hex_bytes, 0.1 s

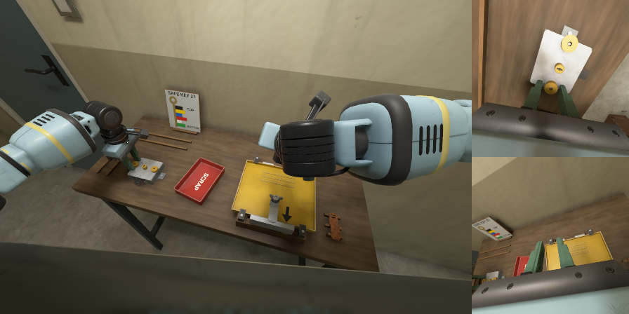R 109 318 336, 6 65 76, 95 19 -23, 26. L -369 523 431, 0 100 0, -15 0 -99, 32. Base. Camera 1420, 0 75 66, 100 0 0

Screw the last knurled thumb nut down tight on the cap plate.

800800800800800800C438008008007FC7FE571B51800800800
